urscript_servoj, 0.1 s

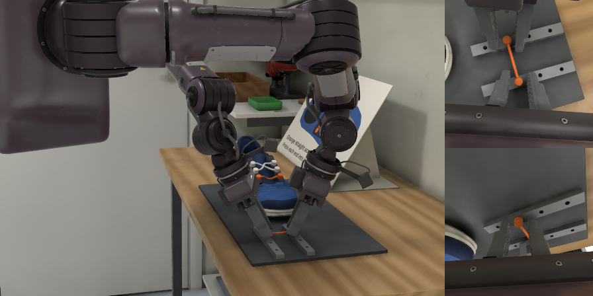R joints 92 28 -117 76 -66 28 -2, 493 -141 32, -28 22 -93, -63 -77 0, 24. L joints 88 4 -114 98 -47 -29 -42, 438 -122 32, 38 -31 -87, -64 -77 0, 24. Torso joints 722. Base. Camera -234 -967 474, 54 80 -25, 83 -56 1
servoj([1.5977, 0.4903, -2.0370, 1.3216, -1.1491, 0.4920, -0.0322]) # right
rq_move(200) # right
servoj([1.5336, 0.0744, -1.9958, 1.7182, -0.8119, -0.5070, -0.7380]) # left
rq_move(200) # left
set_torso([0.722])
set_base([0.000, 0.000, 0.0000])

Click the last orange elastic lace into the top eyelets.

servoj([1.5975, 0.4892, -2.0378, 1.3171, -1.1498, 0.4956, -0.0355]) # right
rq_move(255) # right
servoj([1.5338, 0.0725, -1.9943, 1.7153, -0.8145, -0.5042, -0.7376]) # left
rq_move(255) # left
